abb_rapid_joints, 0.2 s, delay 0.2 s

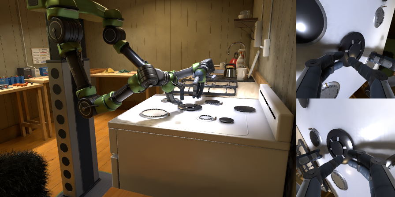R joints 4 13 110 66 -76 129, 604 -78 968, 30 54 -79, -39 -68 -62, 9, tips 0 -13 145, 12 13 147, -12 12 146. L joints 2 39 69 82 -104 106, 653 54 968, -10 -61 -79, -13 -78 61, 8, tips 0 13 145, 12 -12 146, -12 -12 146. Torso joints 559. Base. Camera 849 -1048 1205, -38 90 -22, 92 38 -3
T_ROB_R: MoveAbsJ [3.6,13.1,110.3,65.5,-76.1,129.5], vmax, fine, tool0;
T_ROB_R: g_MoveTo 8.6;
T_ROB_R: Set_thumb [0.0,-13.3,145.3];
T_ROB_R: Set_index [11.5,12.5,146.5];
T_ROB_R: Set_middle [-11.5,12.2,146.2];
T_ROB_L: MoveAbsJ [2.3,38.7,69.4,81.7,-104.4,105.6], vmax, fine, tool0;
T_ROB_L: g_MoveTo 8.4;
T_ROB_L: Set_thumb [0.0,13.3,145.3];
T_ROB_L: Set_index [11.5,-12.0,146.3];
T_ROB_L: Set_middle [-11.5,-12.4,146.0];
Set_torso [559.5];
Set_base [0.0,0.0,0.0];

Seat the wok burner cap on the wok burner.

T_ROB_R: MoveAbsJ [3.2,11.4,107.2,66.5,-73.9,125.0], vmax, fine, tool0;
T_ROB_R: g_MoveTo 8.5;
T_ROB_R: Set_thumb [0.0,-13.5,145.4];
T_ROB_R: Set_index [11.5,12.1,146.6];
T_ROB_R: Set_middle [-11.5,12.2,145.9];
T_ROB_L: MoveAbsJ [2.0,37.7,66.2,80.6,-103.5,101.3], vmax, fine, tool0;
T_ROB_L: g_MoveTo 8.5;
T_ROB_L: Set_thumb [0.0,12.7,145.2];
T_ROB_L: Set_index [11.5,-11.8,146.3];
T_ROB_L: Set_middle [-11.5,-12.5,146.0];
Set_base [0.2,0.0,0.0];
